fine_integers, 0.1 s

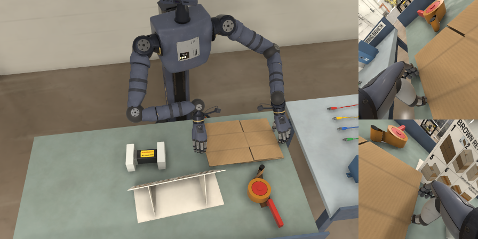R 483 -79 836, 0 -1 -100, 96 -28 0, 59, tips 10 12 124, 18 86 125, 4 85 125, -12 88 121, -28 90 109. L 567 329 796, 0 1 -100, -99 13 0, 65, tips 12 -7 124, 19 -87 124, 4 -87 125, -12 -88 122, -27 -89 109. Base. Camera 1351 -486 2273, -59 19 -79, 37 93 -4
48335,-7891,83571,25088,18738,-98,5906,1041,1161,12418,1829,8615,12516,411,8520,12517,-1244,8760,12132,-2796,8953,10867,56692,32897,79571,-20726,23520,120,6479,1213,-698,12414,1930,-8671,12449,410,-8681,12533,-1241,-8766,12159,-2744,-8944,10880,0,0,0

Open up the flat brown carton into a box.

48439,-6889,84376,25024,18927,7,6068,1485,1043,12430,2076,8454,12528,411,8552,12519,-1247,8743,12132,-2763,8984,10915,56549,32295,79423,-20705,23654,21,6547,1866,-605,12417,2276,-8644,12509,363,-8631,12534,-1244,-8722,12160,-2740,-8931,10883,2,0,5
